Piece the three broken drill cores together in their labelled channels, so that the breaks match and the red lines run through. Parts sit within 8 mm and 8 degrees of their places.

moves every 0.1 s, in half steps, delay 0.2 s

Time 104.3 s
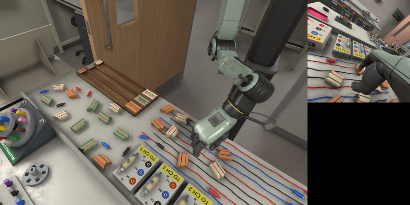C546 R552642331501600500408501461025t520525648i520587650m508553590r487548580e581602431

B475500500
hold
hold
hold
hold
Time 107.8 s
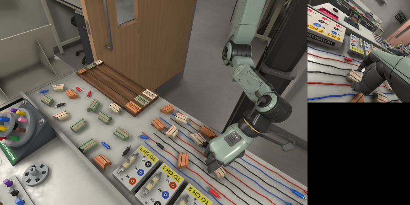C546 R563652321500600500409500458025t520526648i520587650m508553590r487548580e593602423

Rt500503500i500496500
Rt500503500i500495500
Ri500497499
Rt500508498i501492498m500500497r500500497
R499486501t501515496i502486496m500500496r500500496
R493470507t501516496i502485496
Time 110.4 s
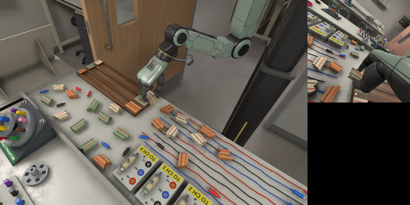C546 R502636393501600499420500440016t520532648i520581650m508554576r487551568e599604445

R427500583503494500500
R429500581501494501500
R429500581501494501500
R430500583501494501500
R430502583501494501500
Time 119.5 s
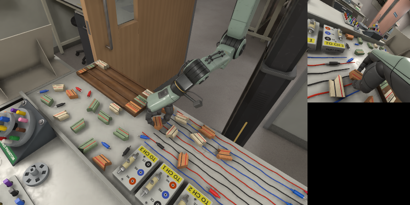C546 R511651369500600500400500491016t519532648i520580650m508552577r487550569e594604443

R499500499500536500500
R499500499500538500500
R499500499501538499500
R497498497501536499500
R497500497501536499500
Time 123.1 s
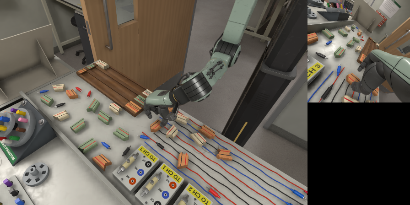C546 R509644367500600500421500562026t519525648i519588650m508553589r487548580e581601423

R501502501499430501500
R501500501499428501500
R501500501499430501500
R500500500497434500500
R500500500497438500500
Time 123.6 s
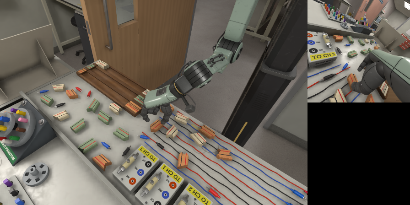C546 R508644366501600501400500509026t519525648i520587650m508553589r487548580e589603435

R500500500499440501500
R500500500499442501500
R500500500499444499500
R500500500499444499500
R499500501500444500500
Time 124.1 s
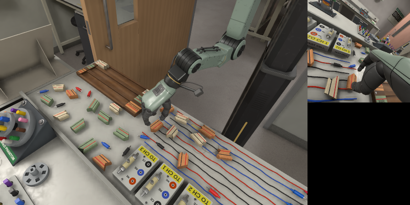C546 R508644366500600501413500451026t519525648i520587650m508553589r487548580e594604443

R499500501500444500500
R500500500499442499500
R500500500499440499500
R500500500500436500500
R500500500500432500500
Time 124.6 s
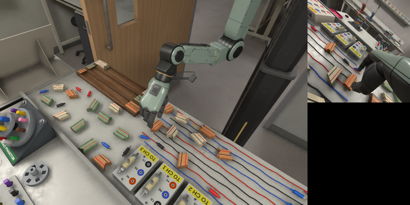C546 R508644366500600500450500413026t519525648i520587650m508553589r487548580e590604440

R499500501500428500500
R499502501501422499500
R500500500501418499500
R500500500501418499500
R500500500501428499500
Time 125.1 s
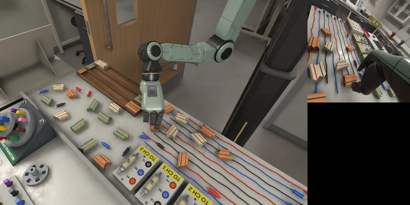C546 R508644366499600500515500401026t519525648i520587650m508553589r487548580e575602433

R500498500501446499500
R500498500501466499500
R501500501503484500500
R501500501503494500500
R500500500
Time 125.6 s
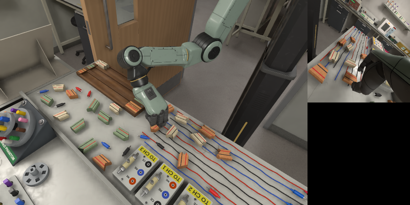C546 R508644366500600499567499426026t519525648i520587650m508553589r487548580e559596425

hold
hold
hold
R503516503
R506534505
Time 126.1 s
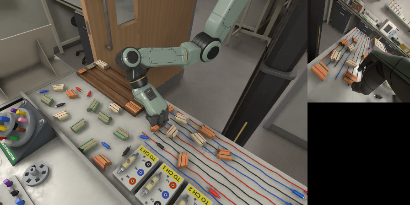C546 R508644366500600500569500428026t519525648i520587650m508553589r487548580e559596424

R509540508
R506536505499498501500t500501500i500498500
R504528504t500504500i500495500
R503516503500500500500
R501506501t500504500i500495500
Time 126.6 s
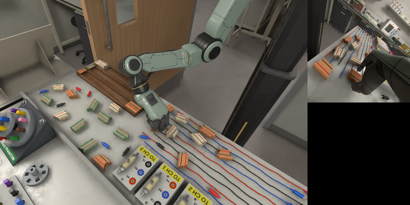C546 R510653367500600500570500429025t519525648i520587650m508553589r487548580e560597425

Rt500504500i501495500
Ri501495500
Rt500501500i500497499
R501498501t501508498i501491497m500500498r500501498
R500486503500502500500t501514497i502486496m500500496r500500496
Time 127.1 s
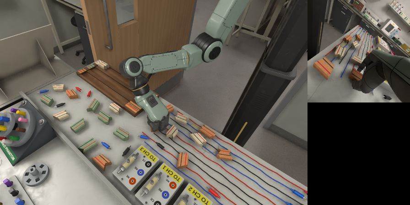C546 R510654367500600500570500428018t520530649i521581651m508553589r487548580e561597426

R496472504500504500500t501516496i502485496
R485462513500516500500t501516496i502485496m500500496r500500496
R474462522500528500500m500500496r500500497
R469470528500534500500t502516496m500500496r500500497
R467478530500536500500m500500496r500501497
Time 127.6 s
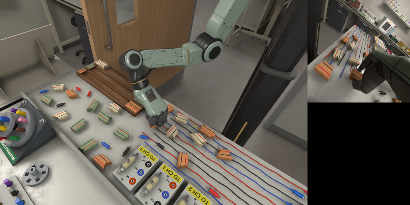C546 R508648370500600500563500422016t519531648i521580649m508553584r487549575e561597427

R467484530500536500500
R469488528500536500500m500500497r500501497
R467490530500536500500m500500497r500501497
R467490530500536500500
R467492530501536501500m500501498r500501498
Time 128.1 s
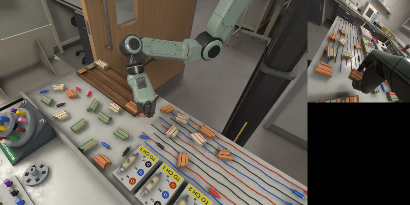C546 R499643378501600500533500406016t520531648i520580650m508553579r487550570e564599432

R467496530501534501500
R467496530500536500500
R467496530500536500500
R467498530501536501500
R469500528501536501500
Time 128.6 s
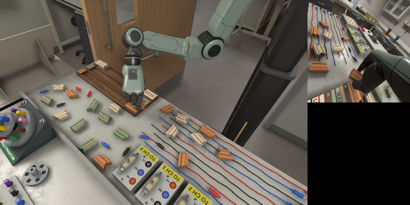C546 R490641386501600500499500400017t520531648i520580650m508554576r487551568e566600436

R469498528500536503500
R467498530500536503500
R469502531500536500500
R469504528500536500500
R467506530501534501500
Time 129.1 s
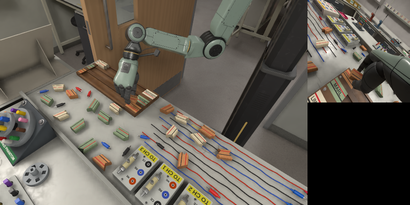C546 R481641394500600500465500406017t520531648i520580650m508554576r487551568e569601439

R469506528501532501500
R476508524501528501500
R481510518501522501500
R488510510500514500500
R496506504
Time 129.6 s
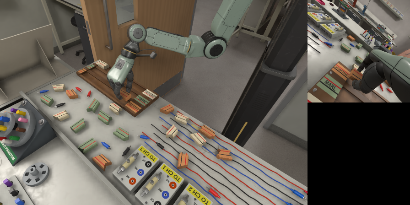C546 R473643402501600500438500421017t520531648i520580650m508554576r487551568e571601440

R499504501501502501500
hold
hold
hold
R501508499501502501500
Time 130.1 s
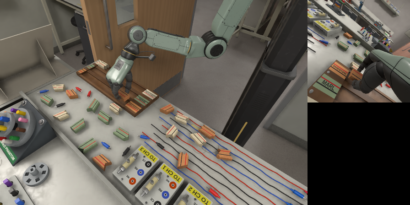C546 R471645403500600500435500424017t520531648i520580650m508554576r487551568e571601440

R501516499
R503522500
R501524501501500501500
R500520500
R503512497500500500500
R504506496
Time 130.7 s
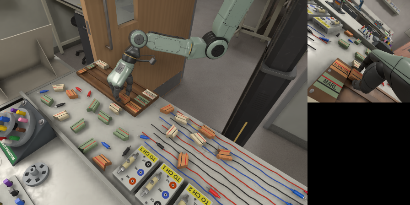C546 R472649403499600502434501425017t520531648i520580650m508554576r487551568e573602440

R506502497t502512497i502489497r500501500
R504502498t500504499i500496499r500501500
R503502497t500499500i500501500r500499500
Rr500499500
R501502499t501500500i500501500
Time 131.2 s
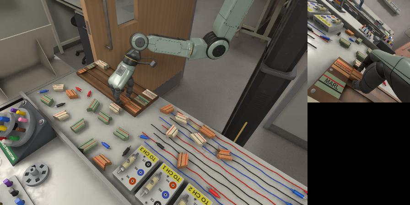C546 R472651402499600502434501425018t519530648i520580649m508554576r487552567e574602440

Rt501500500i500501500
Rt501498500i500503500
hold
Ri500504501
hold
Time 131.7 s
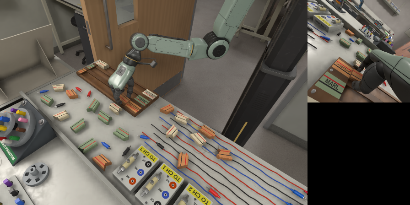C546 R473651402499600501434501425021t520528648i520581649m508554576r487551568e574602440

R500492500
R500478500t500501500
R515464489499502499500m500499504r500499504
R541456475497504497500t499500500m500500507r500499506
R566462463498506496500t499498500i499502500m500500507r500497508
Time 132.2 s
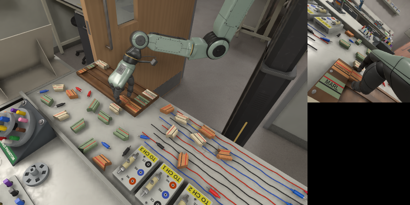C546 R473648402499600501434501425023t520527648i520585650m508554576r487551568e574602440

R579474455498508496500t500498500m500500507r500499507
R583484451496508496500m500498505r500500505
R584490449494508495500m500499504r500501503
R583494451494508495500m500500503r500500502
R584496452494508495500
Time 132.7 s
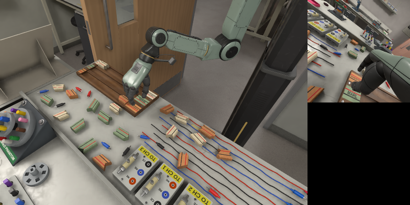C546 R493640390502600498429501430025t520526648i519587650m508552587r487549578e587604441

R585496451494508495500
R585498451496508496500
R583500451496508496500
R583502451494508495500
R585504451493508496500
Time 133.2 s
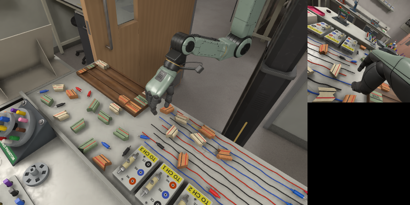C546 R516639376506600494423500436025t520526648i519587650m508552589r487548580e602604447

R585506451493508496500
R583508451494508495500
R580510454494508495500
R569514460496506496500
R554518468496504496500
